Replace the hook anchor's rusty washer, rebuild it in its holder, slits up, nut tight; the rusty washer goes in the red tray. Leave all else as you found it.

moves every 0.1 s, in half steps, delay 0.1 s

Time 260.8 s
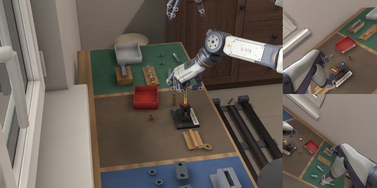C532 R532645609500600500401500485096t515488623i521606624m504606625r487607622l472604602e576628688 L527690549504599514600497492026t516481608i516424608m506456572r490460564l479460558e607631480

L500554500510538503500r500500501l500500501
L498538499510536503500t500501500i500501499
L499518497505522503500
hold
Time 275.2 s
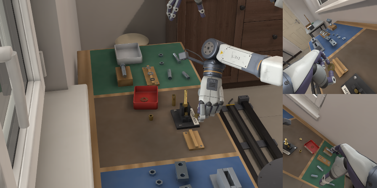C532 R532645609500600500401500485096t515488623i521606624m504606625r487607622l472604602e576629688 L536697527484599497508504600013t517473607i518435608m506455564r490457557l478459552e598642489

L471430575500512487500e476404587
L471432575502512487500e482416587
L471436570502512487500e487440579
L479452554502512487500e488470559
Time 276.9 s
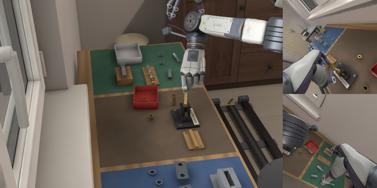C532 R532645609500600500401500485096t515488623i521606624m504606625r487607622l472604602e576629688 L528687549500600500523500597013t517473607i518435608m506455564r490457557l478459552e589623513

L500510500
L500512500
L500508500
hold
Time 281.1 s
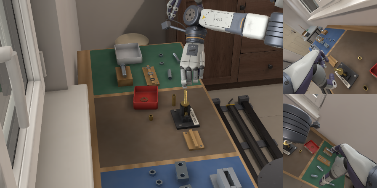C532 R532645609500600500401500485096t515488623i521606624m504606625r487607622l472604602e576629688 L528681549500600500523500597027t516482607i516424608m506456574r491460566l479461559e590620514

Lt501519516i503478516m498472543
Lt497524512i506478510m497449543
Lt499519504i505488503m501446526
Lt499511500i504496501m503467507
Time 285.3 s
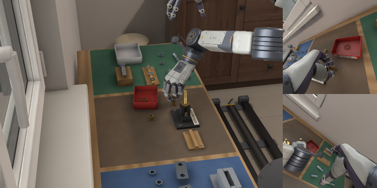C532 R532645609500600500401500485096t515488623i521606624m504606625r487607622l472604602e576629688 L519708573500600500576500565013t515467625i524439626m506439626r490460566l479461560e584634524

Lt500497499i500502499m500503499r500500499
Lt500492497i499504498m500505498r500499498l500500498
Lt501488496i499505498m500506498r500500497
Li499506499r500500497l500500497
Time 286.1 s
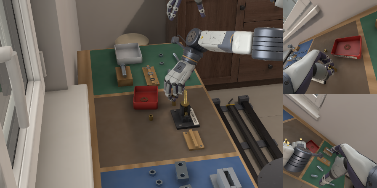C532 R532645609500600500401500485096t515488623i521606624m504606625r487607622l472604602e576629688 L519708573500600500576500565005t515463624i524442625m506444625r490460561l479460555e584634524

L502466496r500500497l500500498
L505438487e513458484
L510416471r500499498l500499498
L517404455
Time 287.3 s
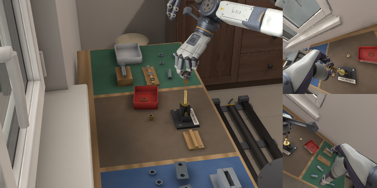C532 R532645609500600500401500485096t515488623i521606624m504606625r487607622l472604602e576629688 L527671550500600500576500565005t515463624i524442625m506444625r490457556l478458551e598614501

hold
L502512501496500503500
L504524502493500505500
L504530502492500507500
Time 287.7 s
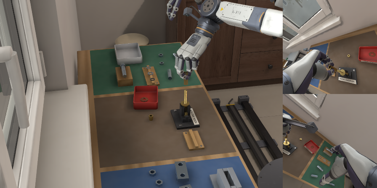C532 R532645609500600500401500485096t515488623i521606624m504606625r487607622l472604602e576629688 L527672550499600499576502565005t515463624i524442625m506444625r490457556l478458551e598614501

L502524501493500505500
L502518501495500504500
L502512501
L500510500
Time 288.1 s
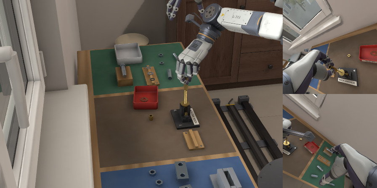C532 R532645609500600500401500485096t515488623i521606624m504606625r487607622l472604602e576629688 L528677550495600494576507565005t515463624i524442625m506444625r490457556l478458551e597615502

L498510499
hold
L500504500
Lt502491497m500505497
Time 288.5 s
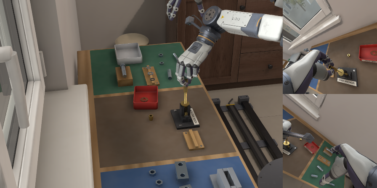C532 R532645609500600500401500485096t515488623i521606624m504606625r487607622l472604602e576629688 L527679550495600494576508565005t515463624i524442625m506444625r490457556l478458551e597616502

hold
hold
L500518500
L500538500e494510504
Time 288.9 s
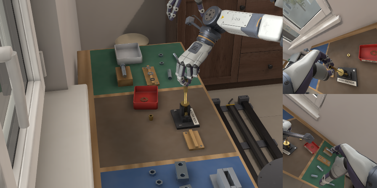C532 R532645609500600500401500485096t515488623i521606624m504606625r487607622l472604602e576629688 L527679550495600494576508565005t516463624i524442625m506444624r490457556l478458551e597616502

L500548500
L499544502
L500534500
L502524501t500493498i499504499m500503499
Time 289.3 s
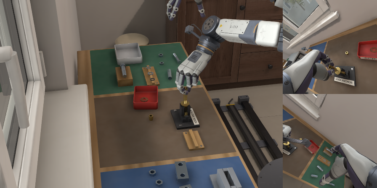C532 R532645609500600500401500485096t515488623i521606624m504606625r487607622l472604602e576629688 L527688550495600494576507565005t516463624i524442625m506444624r490457556l478458551e595619503

L500510500t500498500i500501500m500501500
Lt500501500i500499500m500499500
Lt500503500i500497500m500497500
hold
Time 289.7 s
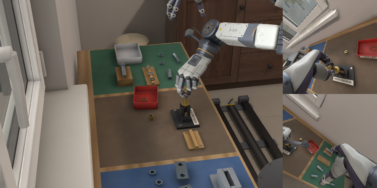C532 R532645609500600500401500485096t515488623i521606624m504606625r487607622l472604602e576629688 L527690550495600494576508565008t516465624i524441625m507443625r490457556l478458551e594621502

hold
Li500500499
Li500501500m500498500r500502504l501502502
Lt499501500i500499500r500501504l500501503
Li500499500m500498500r500502507l501502506
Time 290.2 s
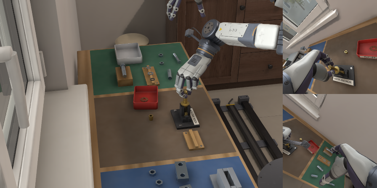C532 R532645609500600500401500485096t515488623i521606624m504606625r487607622l472604602e576629688 L527690550495600494576507565012t516467624i524439625m507441625r490458557l478458551e594621502

Lr500500504l500501503
Lr500500503
L500490500t500506500i500495500m500494500r500500502l500500502
L500472500r500500502
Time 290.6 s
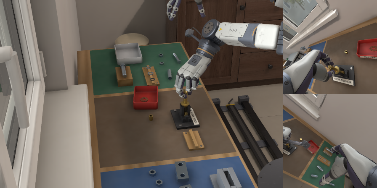C532 R532645609500600500401500485096t515488623i521606624m504606625r487607622l472604602e576629688 L527690550495600494576507565014t515467624i524438625m507439625r490459563l478460556e594621502

L497446501r500500502
L496422500501500498500m500498501l500500502e515464501
L488416501r500501501e515462506
L478430500504500497500r500501501e508474511
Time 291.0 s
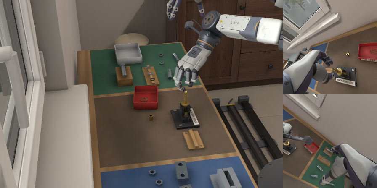C532 R532645609500600500401500485096t515488623i521606624m504606625r487607622l472604602e576629688 L527680550495600495576507565025t515473624i524433625m507433625r490459565l478460558e596617502

L462468501
L445508501
L436546501501500498500
L435570500502500496500
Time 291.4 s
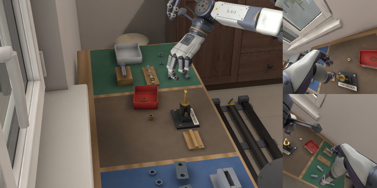C532 R532645609500600500401500485096t515488623i521606624m504606625r487607622l472604602e576629688 L520672550497600496576505565025t515473624i524433625m507432626r490460566l478460560e596615506

L437582499503500499500e466552532
L442590499503500499500e469554534
L446588499
L450588501503500499500
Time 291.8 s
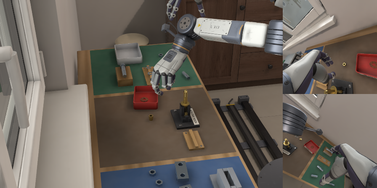C532 R532645609500600500401500485096t515488623i521606624m504606625r487607622l472604602e576629688 L507688550499600498576502565025t515473624i524433625m507433626r490460566l478460560e589626513

L459576501
L470558501503500499500
L483534498
L493514501
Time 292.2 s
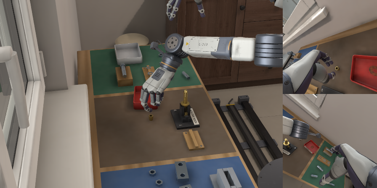C532 R532645609500600500401500485096t515488623i521606624m504606625r487607622l472604602e576629688 L499703550500600500576500565025t515473624i524433625m507433626r490460566l478460560e584637519

L498504499
hold
hold
L500518500t500496501i500504501m500504500
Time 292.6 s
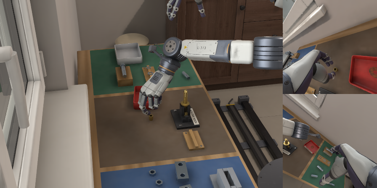C532 R532645609500600500401500485096t515488623i521606624m504606625r487607622l472604602e576629688 L498705550500600500576500565025t515473624i524433625m507433626r490460566l478460560e584639520

L498536499t500497500i500501500m500503499
L499544502t500497500i500503500m500503500e496520507
L499534502t500495499i500503499m500503499l501500500e496514507
L500516500t500501500i500499500m499500500e497504505
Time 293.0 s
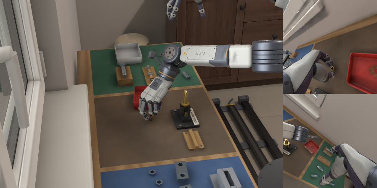C532 R532645609500600500401500485096t515488623i521606624m504606625r487607622l472604602e576629688 L497712550500600500576500565019t515470624i524436625m507436625r490460566l478460560e583642520

L500506500t500495499i500502500m500502499r500500499l501500499
Lt500501500i500500501m500500501r499500500l500501500
Lt500497500i500504500m500504500r500500501
Lt500498501i500505500m500504501r500500501
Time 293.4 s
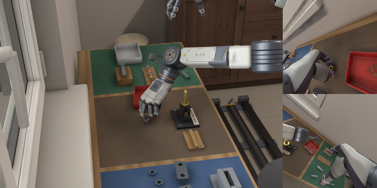C532 R532645609500600500401500485096t515488623i521606624m504606625r487607622l472604602e576629688 L497713550500600500576500565015t515468624i524437626m506437625r490460566l479461559e583643521

Li500505500m500505500
Lt500501500i500501500m500501500
Lt500495498i499502499m500502499r500500499l500499499
Lt501489496i499504498m500504497r500500497l501500497
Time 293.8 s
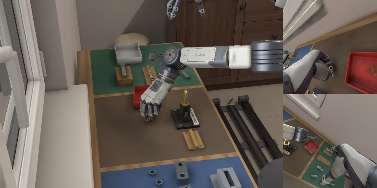C532 R532645609500600500401500485096t515488623i521606624m504606625r487607622l472604602e576629688 L497713550500600500576500565011t515467625i524441626m506441625r490460566l479461560e583643521

Lt501486495i499506498m500506497l501500497
Lr500500497l501499497
Lt501489497i499507498r500500497l501499497
Lm499505498r500500497
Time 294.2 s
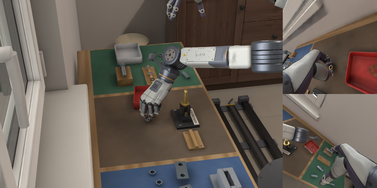C532 R532645609500600500401500485096t515488623i521606624m504606625r487607622l472604602e576629688 L497713550500600500576500565007t515464623i524441625m507442624r490460563l479460556e583643521

Lr500500497l500500498
Lr500500497l500500498
L500490500500496500500
L503474499500486500500r500499498l500499498
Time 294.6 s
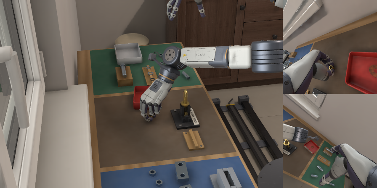C532 R532645609500600500401500485096t515488623i521606624m504606625r487607622l472604602e576629688 L497713550500600500576500566007t515464624i524441625m506443624r490460559l479460553e583643521

L512450499500480500500
L527430500500476500500
L543418500500476500500i498507497r500499499l500499499
L556418500500476500500e519438476
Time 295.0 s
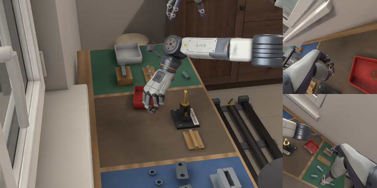C532 R532645609500600500401500485096t515488623i521606624m504606625r487607622l472604602e576629688 L501702550500600500565500576007t515464624i524441625m506443624r490459558l479459552e584638521

L566422498500476500500e520438474
L572426499498476499500r499499499e523444473
L574434500499478497500e521452477
L572440499501478498500e523454478
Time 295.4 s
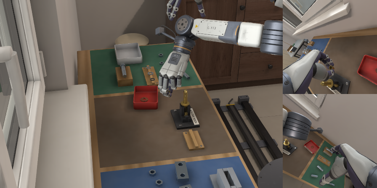C532 R532645609500600500401500485096t515488623i521606624m504606625r487607622l472604602e576629688 L515687550499600500552501585007t515464624i524441625m506443624r490458557l478458551e587626516

L562450498501476498500
L550462499501476498500
L531478500499480497500
L513492500
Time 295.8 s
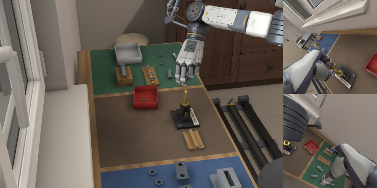C532 R532645609500600500401500485096t515488623i521606624m504606625r487607622l472604602e576629688 L526677550499600500538500593007t515464624i524441625m506443624r490458556l478458551e591619512

hold
hold
hold
L501512503500500504500
L501524503501500507500
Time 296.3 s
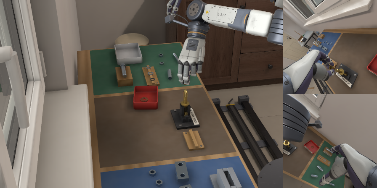C532 R532645609500600500401500485096t515488623i521606624m504606625r487607622l472604602e576629688 L527677550500600500535500594007t515464624i524441625m506443624r490458556l478458551e591618513

L501528503500500509500
L502522501498500508500
L502516501
L500512500499502502500
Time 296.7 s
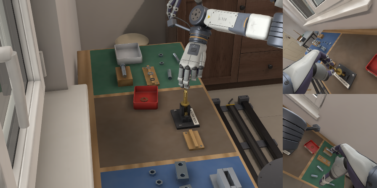C532 R532645609500600500401500485096t515488623i521606624m504606625r487607622l472604602e576629688 L527681550495600499535503594007t515464624i524441625m506443624r490458556l478458551e591620512

L500506500500510500500
L500502500500518500500t502488496m500503499r500499499
L501500498500528500500
L501502498500540500500e518492464
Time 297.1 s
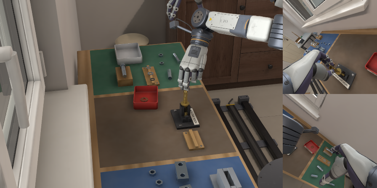C532 R532645609500600500401500485096t515488623i521606624m504606625r487607622l472604602e576629688 L527683550494600499541503591007t515464624i524441625m506443624r490458556l478458551e591620510

L501502498500564500500
L501502498503586499500e542498423
L502502496503600499500
L502502496500602500500
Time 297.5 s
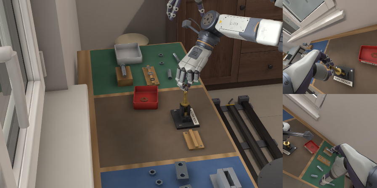C532 R532645610500600500401500485096t515488623i521606624m504606625r487607622l472604602e576629688 L527683550494600502575503567007t515464624i524441625m506443624r490457556l478458551e597619499

L499502497500600500500t500489496i499508497e548526424
L499502497500600500500
L499502497503596499500
L499502497503588499500
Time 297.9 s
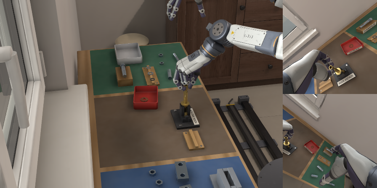C532 R532645609500600500401500485096t515488623i521606624m504606625r487607622l472604602e576629688 L528683550497600504600503502006t515464623i524441625m506443624r490457556l478458551e606624484

L497502496502584501500
L496502498500582500500
L496502498500582500500e483578498
L498502499500588500500
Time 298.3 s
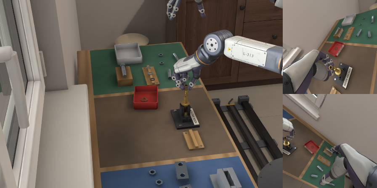C532 R532645609500600500401500485096t515488623i521606624m504606625r487607622l472604602e576629688 L528683549501600506583503445006t515464623i524442625m506443624r490457556l478458551e609633478

L497504496500596500500
L498502499500600500500
L497502501500596500500
L499502502500576500500
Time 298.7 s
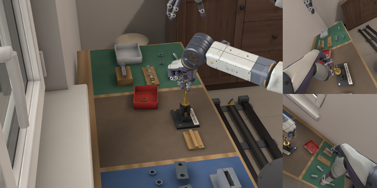C532 R532645609500600500401500485096t515488623i521606624m504606625r487607622l472604602e576629688 L527683549504600504534503406006t515464623i524442625m506443625r490457556l478458551e601646484

L499502502500550500500
L501502498500524500500
hold
hold
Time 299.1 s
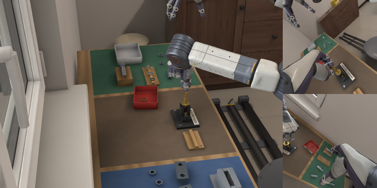C532 R532645609500600500401500485096t515488623i521606624m504606625r487607622l472604602e576629688 L527683549506600503495504400006t515464623i524442625m506443625r490457556l478458551e594648494

L500502500498500499500
hold
hold
L499500502496486507500t501495498i499504499m500502499
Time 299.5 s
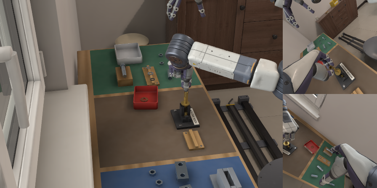C532 R532645609500600500401500485096t515488623i521606624m504606625r487607622l472604602e576629688 L527683549506600503494503400006t515464623i524442625m506443625r490457556l478458551e593647494

L501500503492468512500t500499500i500500501m500501500e528486458
L502500501493436510500t500502500i500498500m500498500
L503500499497410505500t500502500i500497500m500497500e554472433
L503500499501400503500e552462443
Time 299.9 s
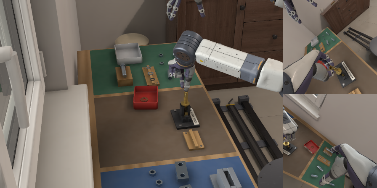C532 R532645609500600500401500485096t515488623i521606624m504606625r487607622l472604602e576628688 L527683549500600499517499401009t514466624i524441625m506442625r490457556l478458551e598645488

L500498500502404501500
L499498502502408501500i500501500e527446482
L501500503502410501500i500501500
L501498503500412500500m500499500r500501502l500501501
